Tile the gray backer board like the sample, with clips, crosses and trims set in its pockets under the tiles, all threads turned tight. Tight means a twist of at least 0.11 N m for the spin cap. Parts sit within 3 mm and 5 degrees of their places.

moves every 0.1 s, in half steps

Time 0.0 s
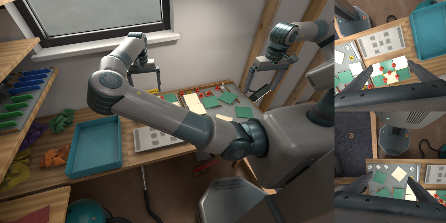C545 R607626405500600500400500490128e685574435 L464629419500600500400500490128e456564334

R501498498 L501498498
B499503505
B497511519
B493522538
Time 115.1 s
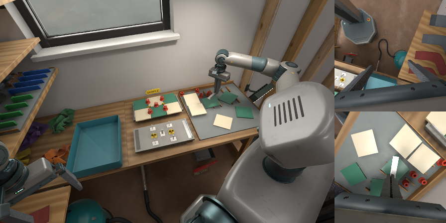C545 R574675466504600502433501574003e650618430 L408629284500600500424500435128e435562204

R386496432502552501500
R387498432502552501500
R387500432502550500500
R387500432502550500500
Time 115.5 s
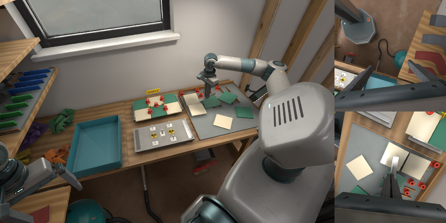C545 R556675455505600502456500590003e637618435 L408629284500600500424500435128e435562204

R386498432502550500500
R388498434502552500500
R388498434502552501500e388496520
R388498434504552501500e382500515
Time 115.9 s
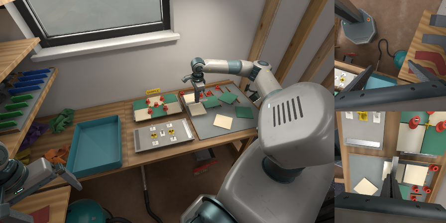C545 R537675444506600502484499599003e620619439 L408629284500600500424500435128e436562204

R387496432504552501500e383496511
R387498432504552501500
R388498434504552501500
R388498434504550501500
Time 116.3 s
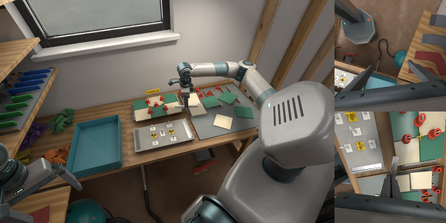C545 R519675434507600503512497599003e601619441 L408629284500600500424500435128e435562204

R388498434504550501500e376484490
R388498434504550501500e375472482
R388496434504552501500e378472477
R388496434504552501500e374484470
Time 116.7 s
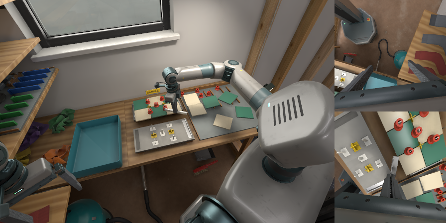C545 R500675423508600503540494592003e581615438 L407629284500600500424500435128e435561203

R388498434504552501500e379492465
R388500434504550501500
R388498434504550501500
R390498433504550501500
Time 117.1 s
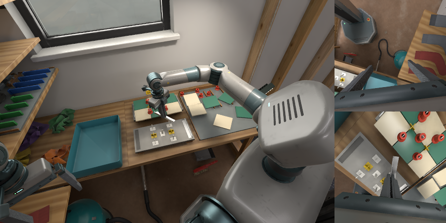C545 R482675413509600503564492577003e561614432 L407629284500600500424500435128e435561203

R390498433507550503500
R390498433507550503500
R388498434507550503500
R388496434506552501500
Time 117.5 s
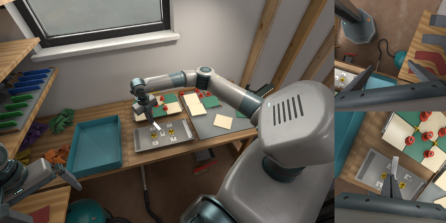C545 R464675402510599503583490555003e542613422 L407629284500600500424500435128e435561203

R388498434506552501500
R390500433507550503500
R395508436507548503500
R418540449505538503500
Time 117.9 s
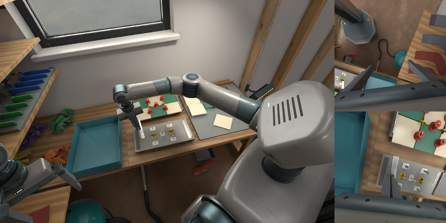C545 R448676393511599503594489533003e524613406 L407629284500600500424500435128e435561203

R445572468505526503500
R474584486
R491574496
R500544500
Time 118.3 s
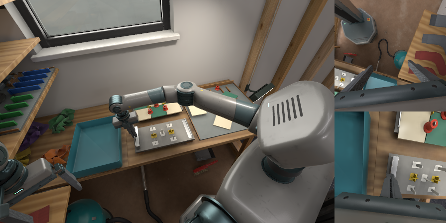C545 R440688389510599504597489522003e518619399 L407629284500600500424500435128e435561204

hold
hold
hold
hold
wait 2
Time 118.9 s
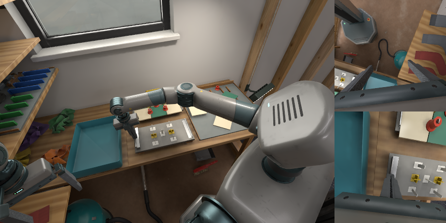C545 R440690388510599504597489522003e518621399 L407629284500600500424500435128e435561203

R504498499
R506498501
hold
hold
R504498501
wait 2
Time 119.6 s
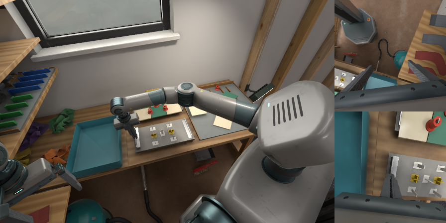C545 R441690389510599504597489522003e518621399 L407629284500600500424500435128e435561204

R504508499
R503518497500500498500
R503520497
R501514498
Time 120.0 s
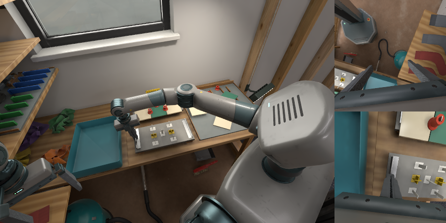C545 R441693388511599504597488522003e518622398 L407629284500600500424500435128e435561204

R501506496
R501502494
R499498494
R499498494500500502500
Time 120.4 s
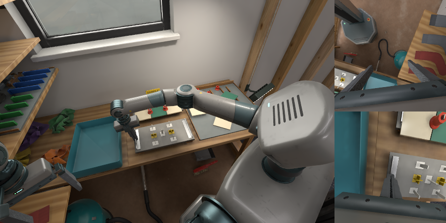C545 R440694388511599504597488522003e517623398 L408629284500600500424500435128e435561204

R499498496498500509500
R501500498495500514500
R504500499494500518500
R504500499493500516500
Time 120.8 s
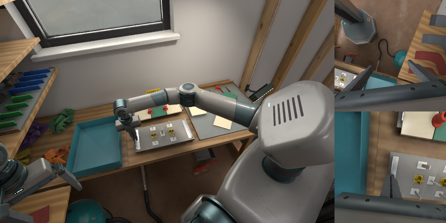C545 R440694387504600502597495522003e520623401 L408629284500600500424500435128e435561204

R504500501
R504500501
R504500501
R504500501
hold
